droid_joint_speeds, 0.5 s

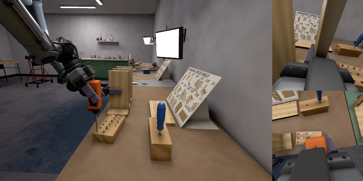R joints 36 48 -105 118 38 -80 81, 347 -212 1057, 53 -21 -82, -36 -93 1, 46. L joints 2 6 -45 53 28 34 22, 485 47 997, 93 -37 1, -37 -93 0, 22. Torso joints 736. Base. Camera 333 -717 1227, 30 91 -28, 95 -31 2

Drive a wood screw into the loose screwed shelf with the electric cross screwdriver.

[0.08, 0.04, -0.04, 0.11, 0.02, -0.08, -0.02, 0.62, 0.00, 0.00, 0.00, 0.00, 0.00, 0.00, 0.00, 1.00, 0.001, 0.000, 0.000, 0.000]
